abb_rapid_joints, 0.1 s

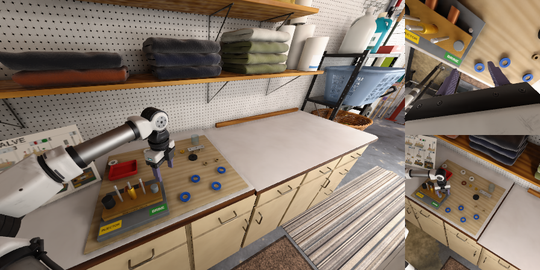R joints -53 107 76 112 69 96 72, 665 -48 162, 0 0 -100, 71 -70 0, 68. Torso joints 674. Base. Camera 253 -35 556, 79 -33 -51, -39 -92 0
MoveAbsJ [-53.1,106.8,75.6,112.5,68.9,96.4,71.9], vmax, fine, tool0;
g_MoveTo 67.6;
Set_torso [674.5];
Set_base [0.0,0.0,0.0];

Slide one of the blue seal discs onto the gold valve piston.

MoveAbsJ [-46.4,106.5,79.0,114.5,70.4,92.8,64.5], vmax, fine, tool0;
Set_base [-0.1,0.1,0.0];
